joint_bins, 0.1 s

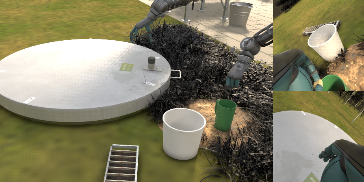R joints 10 17 -39 89 -5 -58 45, 509 -111 327, 0 0 -100, 100 0 0, 96, tips 15 -12 123, 21 106 124, 4 106 125, -13 107 122. L joints -44 42 -21 102 -35 -47 109, 175 391 223, -1 0 -100, -78 -62 0, 2, tips 18 -32 106, 19 -54 107, 7 -45 63, -10 -42 56. Torso joints 8. Base. Camera 856 1427 801, -18 -87 -46, -98 19 3

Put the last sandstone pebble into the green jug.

128 128 128 128 128 128 128 255 128 128 128 128 128 128 128 128 128 128 128 128 132 125 127 121 126 132 128 0 128 128 128 128 128 128 128 128 128 128 128 128 128 128 128 128
